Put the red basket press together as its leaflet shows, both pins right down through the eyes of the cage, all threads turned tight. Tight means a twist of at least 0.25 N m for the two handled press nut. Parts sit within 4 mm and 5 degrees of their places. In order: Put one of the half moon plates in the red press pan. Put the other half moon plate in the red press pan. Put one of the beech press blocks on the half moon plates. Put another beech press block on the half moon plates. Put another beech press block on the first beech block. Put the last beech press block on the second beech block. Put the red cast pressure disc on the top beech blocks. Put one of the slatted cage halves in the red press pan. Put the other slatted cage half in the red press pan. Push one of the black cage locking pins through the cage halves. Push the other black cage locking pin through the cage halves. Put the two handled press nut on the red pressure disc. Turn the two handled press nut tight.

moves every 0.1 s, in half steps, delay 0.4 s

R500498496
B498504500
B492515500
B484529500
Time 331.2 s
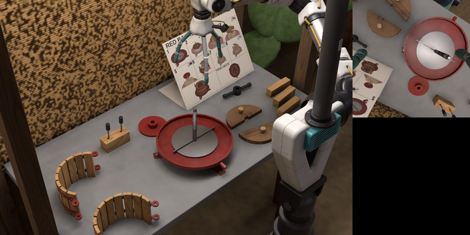C541 R518770632500600500423500436175t500404700i583548700m417548700e606713651

B477542499
B473549499
B473550499
B475544500
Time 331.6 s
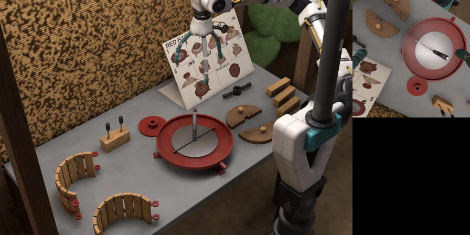C541 R517770630500600499423499437175t500404700i583548700m417548700e605713649

B480534500
B488520500
hold
hold
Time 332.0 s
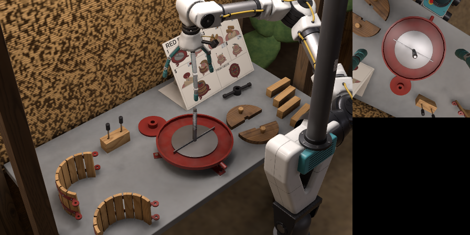C541 R506769606500600500423500437175t500404700i583548700m417548700e595712628

hold
hold
hold
hold
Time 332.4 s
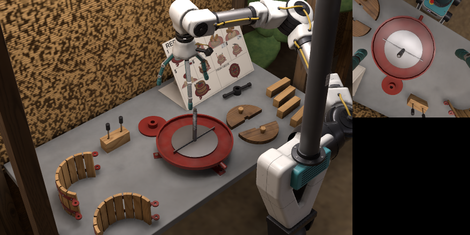C541 R503770599500600500423500437175t500404700i583548700m417548700e594713618

hold
hold
hold
hold
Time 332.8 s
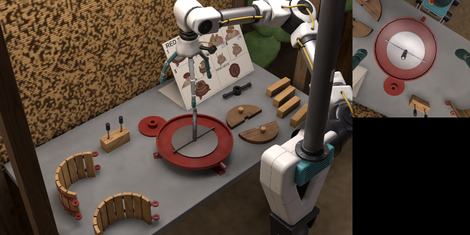C541 R506770601500600499423499437175t500404700i583548700m417548700e594713619

R516508503500498500500t500501500i499499500m501499500
R533522507t500507500i494497500m506497500
R562542517500494500500t500512500i490494500m510494500
R585558525500492500500t500511500i490495500m510495500
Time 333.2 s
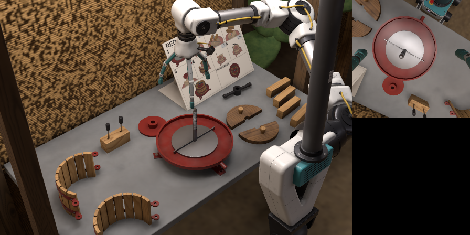C541 R504770600500600500423500437175t500404700i583548700m417548700e593713618

R605572531500490500500t500511500i491495500m509495500e608548537
R618582536500488500500t500511500i491495500m510495500e623554533
R624586537500488500500t500511500i491494500m509494500
R626586537500486500500t500511500i491494500m509494500
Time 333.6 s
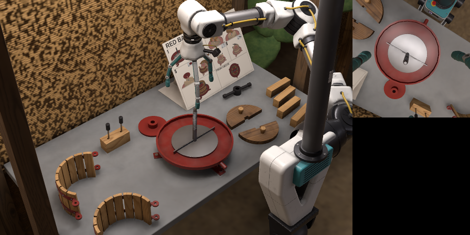C541 R511774602500600500424500435160t500414700i575543700m425543700e598715621

R626588537500486498500t500511500i491494500m509494500
R626588537500486498500t500511500i490495500m510495500
R626588535500488498500t500511500i490495500m510495500e635568488
R626588535502488498500t500511500i490495500m510495500e639568478
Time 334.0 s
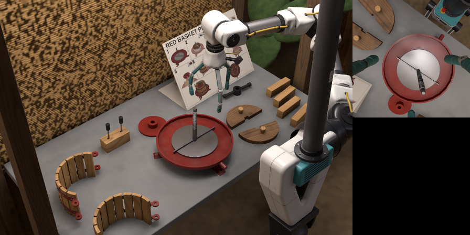C541 R530788609499600500428499430133t500428700i563536700m437536700e617724627

R626586537502488500500t500511500i490494500m510494500e637562464
R626586537502488500500t500512500i490494500m510494500
R617580534500488500500t500512500i490494500m510494500
R603570529500490498500t500512500i490494500m510494500
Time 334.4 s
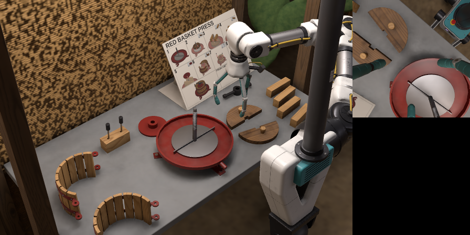C541 R551803616500600499434499425104t500442700i551530700m449530700e639736628

R574558520t500512500i490494500m510494500
R545546512502496498500t500512500i489494500m511494500
R520528504t500513500i489494500m511494500
Rt500506500i489494500m511494500
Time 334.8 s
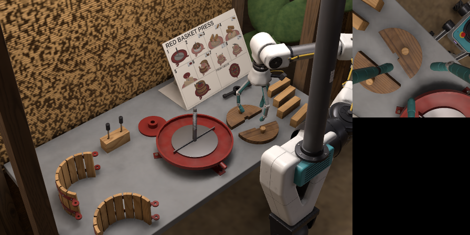C541 R572818623499600500440499420075t500458700i539522700m462522700e662746622

Rt500506500i495497500m505497500
Rt500502500m501499500
Rt500508498i493496498m507496498
R500498498t500501500i498499500m502499500
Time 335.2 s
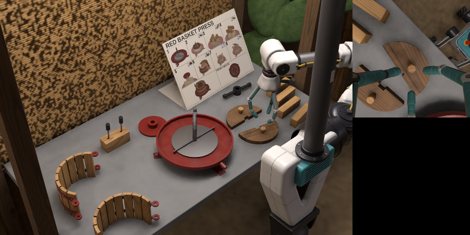C541 R580825625500600500442500419044t500474700i525515700m475515700e671752617

hold
hold
R497496494t500499500
hold
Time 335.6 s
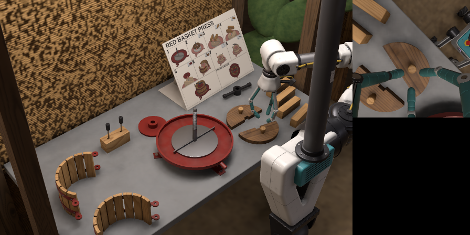C541 R580825625500600500442500419029t500480699i518511699m482511699e671752617

hold
hold
hold
R500516498
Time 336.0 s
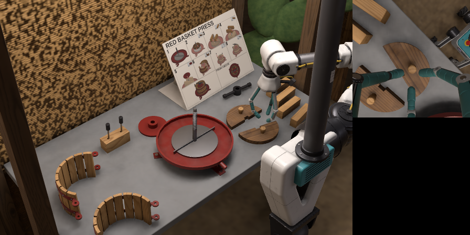C541 R580825625500600500441500419032t500478700i519511700m481511700e671752617

R500538498
R500566496
R500578496
R500574496
R500560498
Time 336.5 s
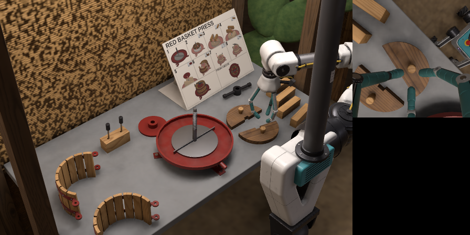C541 R580826625500600500442500419032t500478700i519511700m481511700e671752617

R500536498
hold
hold
hold
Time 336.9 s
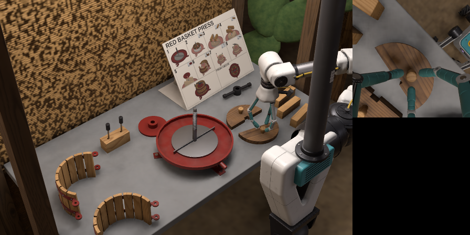C541 R580839625501600500442500419032t500478700i519511700m481511700e670755617

hold
R500498496
hold
R499498494
hold
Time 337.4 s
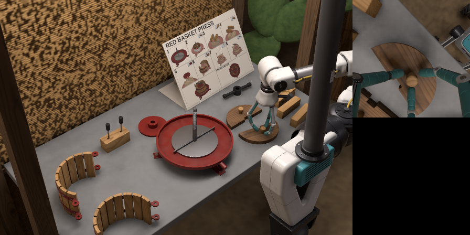C541 R580842625500600500442500419032t500478700i519511700m481511700e670757618

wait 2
Rt500503500i497498500m503498500
Rt500509500i492495500m508495500
Rt500504500i497498500m502498500
Rt500505499i493496498m507496498
Rt500509496i488493495m513493495
hold
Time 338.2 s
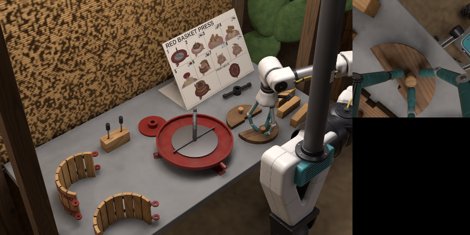C541 R580842625500600500442500419031t500478700i519511700m481511700e670757617

R500494498
R500476496t500508498m511493496
R495452494500498500500e504482498
R487420487
R474396478500494500500
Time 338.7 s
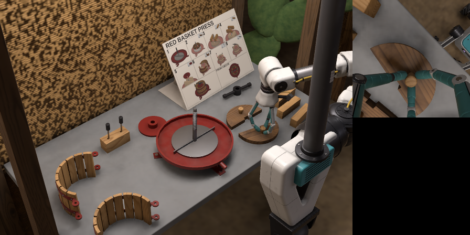C541 R580843625500600500442500419017t500485698i513507699m487508699e670757617

R453392464500492500500t500509497i488493495m513492495
R431406450500486500500t500511497i486492495m514491494
R402434436500482500500t500512496i484491494m516490493
R377462427500480500500e374458553
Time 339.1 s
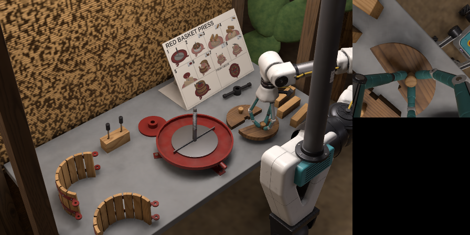C541 R579834624500600500442500418017t500485699i513507699m487508699e670754617

R360480420500480500500i485491494e350460553
R352490417498480500500e337464545
R350494417498480500500
R352496419498482500500
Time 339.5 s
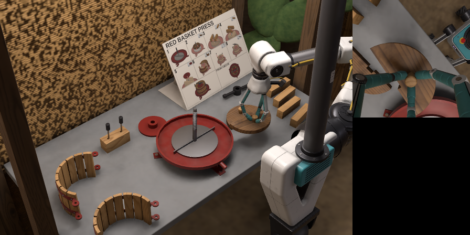C541 R567820616500600500449500414017t500485699i512507699m487508699e661748622

R363494432500484502500
R379494448500488502500
R411502470
R442510485500496502500e449502496
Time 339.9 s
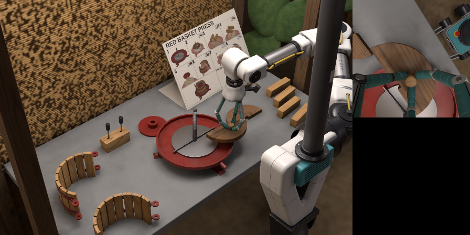C541 R543819602501600500459500409017t500485699i512507699m487508699e632741630

R471512495
hold
hold
hold
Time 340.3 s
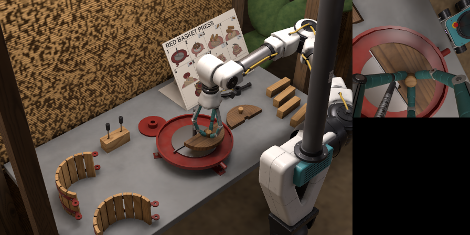C541 R523819594501600500465500406017t500485699i512507699m487508699e608740631

hold
R494512503500500502500
R489528509500500504500
R487540511
R491540509
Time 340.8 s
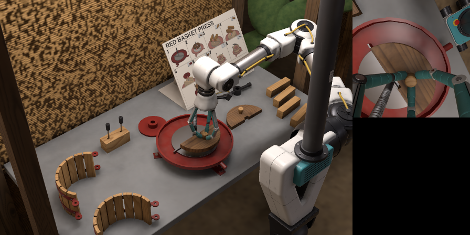C541 R521821594500600500466500406017t500485699i512507699m487508699e605740630

R496526502
R498512500
hold
hold
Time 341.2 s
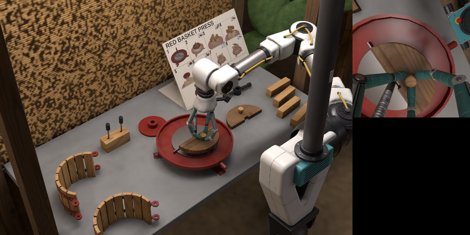C541 R519824596498600500466499406017t500485699i512507699m487508699e605743631

hold
Rm516489493
hold
R500498498
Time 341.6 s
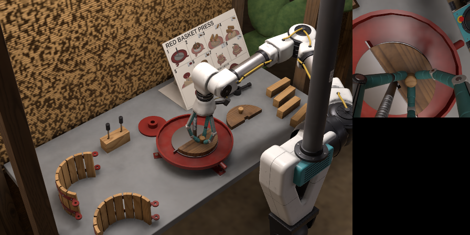C541 R519828596498600500466499406017t500485699i512507699m487508699e604745631

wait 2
Rt500506498i492496497m508494497
Rt500499500i500500501m500500501
Ri501500500m499500500
Rt500499500i501501500m499501500
R500500498t500498500i502501499m498501499
Rt500497500i502501500
Rt500496500i503502500m497502500
Ri504502500m497502500
Rt500498500i503502500
Rm498501500
R500492496t500499501i501500501
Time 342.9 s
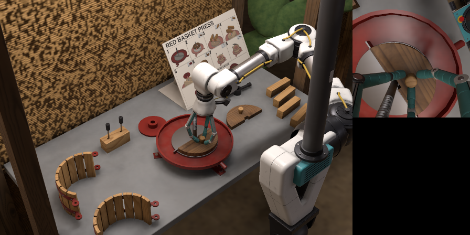C541 R519828597498600500466499406024t500481699i515509699m484509699e605745631

R500480496
R500468496i501500500
R502460498
R504462500502498500500
R510468501502492500500
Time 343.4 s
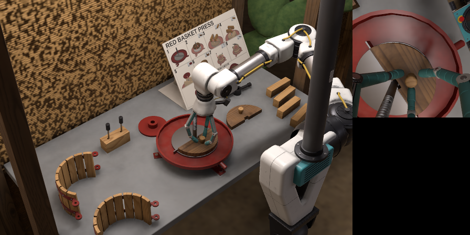C541 R519828597498600500466499406031t500478699i519511699m481511699e605745631

R516478501500486500500
R520486504500482500500
R523492506500482500500
R525496508500480500500
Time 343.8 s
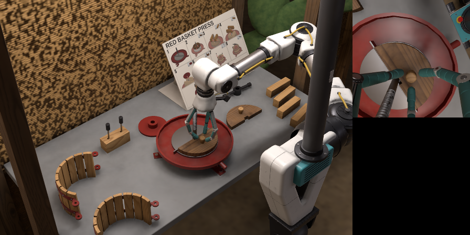C541 R519823597498600500466499406032t500478700i519511699m481511699e605742631

R525500508500480498500
R525500508500480498500e528500502
R527502514500476498500e532500501
R536502523500470500500
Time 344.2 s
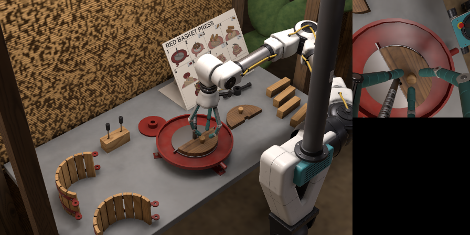C541 R522820598498600500474500403032t500478700i520511699m481511699e609742631

R548504542500462500500
R560508567502454500500
R568512590502448500500
R572516608502448498500e594520492
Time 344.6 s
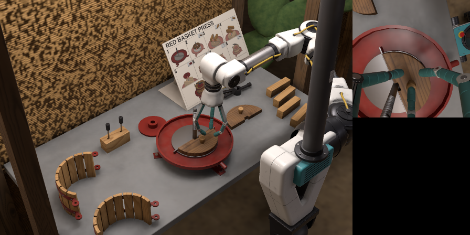C541 R526820600498600500486499401032t500478700i520511699m481511699e613742631

R573520618502450498500
R573520624502452498500
R573522624502452498500
R571520626502454500500
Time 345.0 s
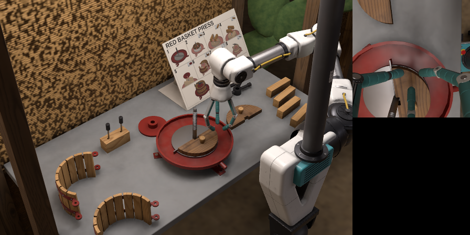C541 R535822610498600499511500401032t500478700i520511699m481511699e626745632

R569518620502456500500
R562514611502462500500
R552516590502468500500e531510491
R536520563502478500500e520504494
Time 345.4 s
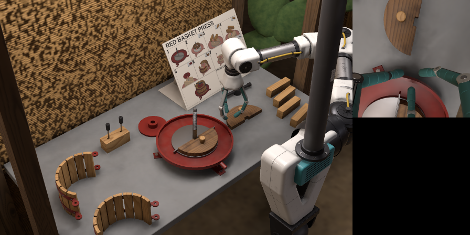C541 R547826631499600499538499408032t500478700i520511699m481511699e640748630

R521520534e510502497
Re504508500
R502502504502498500500
R500498498
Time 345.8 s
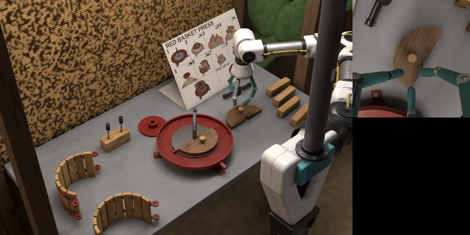C541 R558829650499600499558499419032t500478700i520511699m481511699e647751628

hold
hold
hold
hold
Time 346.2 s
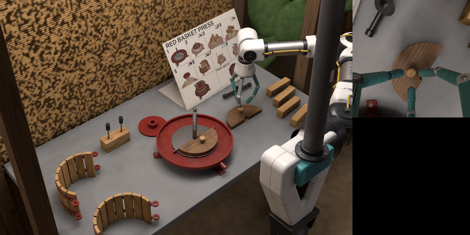C541 R561832655500600499563500422032t500478700i520511699m481511699e649752628

R498510498
R498524496502500498500
R498540496
R498550496
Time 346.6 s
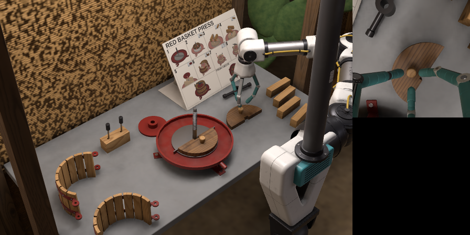C541 R561832655499600500563500422032t500478700i520511699m481511699e649752628

R500546496
R502536498500502500500
R500520498
R500508498
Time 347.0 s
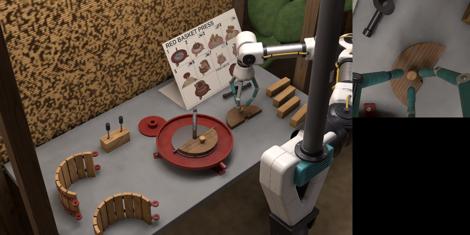C541 R560836655500600500563500422032t500478700i520511699m481511699e648753628

hold
hold
R500498496
hold
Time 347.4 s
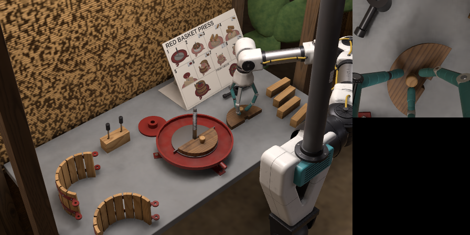C541 R561842655500600500562500422032t500478700i520511699m481511699e647756628

hold
Rt500504499i498499500m502499500
Rt500509499i493496500m506496500
Rt500511500i490495500m510494500
Rt500500501i499500500m501499500
Rt500503499i495497498m505497498
Rt500509496i488493495m512493495
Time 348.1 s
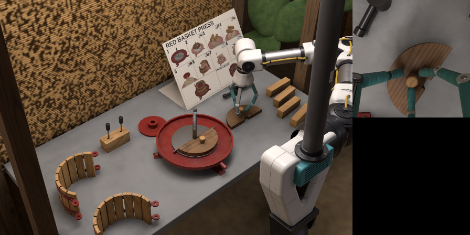C541 R560843655500600500562500422031t500479700i519511699m481511699e647756628

R500494498t500513494i484491493m516491493
R500478498t500511496
R498458496e504482498
R490428495e494474501
R477406492e484466503
